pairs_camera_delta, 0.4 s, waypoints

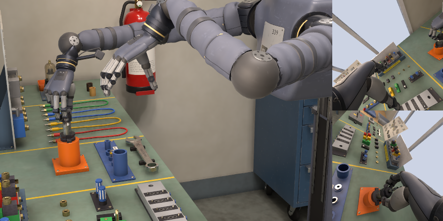R -300 14 1660, 2 94 33, -24 32 -92, 25, tips 15 28 124, 24 68 125, 6 68 124, -10 43 56, -22 42 51. L -87 -57 1335, 2 95 32, 97 -10 23, 96, tips 15 12 123, 21 -106 124, 4 -106 125, -13 -107 122, -28 -104 102. Base. Camera 697, -2 -95 -31

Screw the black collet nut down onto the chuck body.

R: position x=+0 y=+2 z=+0 rotation rx=+0.4 ry=+35.2 rz=+12.1 grip=-15 thumb thumb_x=+2 thumb_y=+18 thumb_z=-5 index index_x=-2 index_y=-9 index_z=-2 middle middle_x=+0 middle_y=-8 middle_z=-2 ring ring_x=+0 ring_y=-1 ring_z=+0 little little_x=+1 little_y=-1 little_z=+0 | L: position x=+0 y=-1 z=+1 rotation rx=-0.1 ry=+0.0 rz=+0.0 | base forward=+0 left=+0 turn_left=+0.0
